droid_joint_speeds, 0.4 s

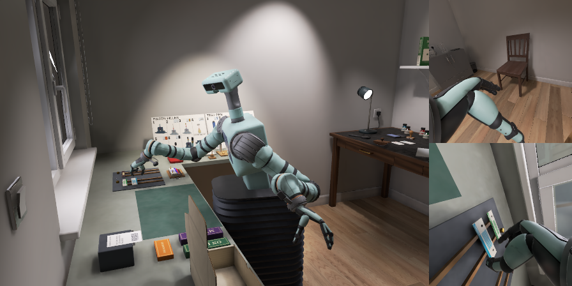R joints 44 39 -20 101 47 -104 44, 605 -289 50, 8 -44 -90, 98 20 -1, 22, tips 13 15 104, 13 63 105, 5 37 62. L joints -40 7 77 138 55 -118 147, -48 628 116, 23 52 -82, 91 -42 -2, 81, tips 13 10 103, 18 -89 104, 3 -90 105. Torso joints 170. Base. Camera 316 1463 649, -9 -97 -24, -100 9 -2

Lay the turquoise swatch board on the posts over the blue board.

[0.06, -0.05, -0.03, -0.12, -0.05, 0.07, -0.02, 0.72, 0.000, 0.000, 0.000, 0.000, 0.000, 0.000, 0.000, 0.000, 0.000, 0.00, 0.00, 0.00, 0.00, 0.00, 0.00, 0.00, 0.00, 0.000, 0.000, 0.000, 0.000, 0.000, 0.000, 0.000, 0.000, 0.000, 0.000, 0.000, 0.000, 0.000]
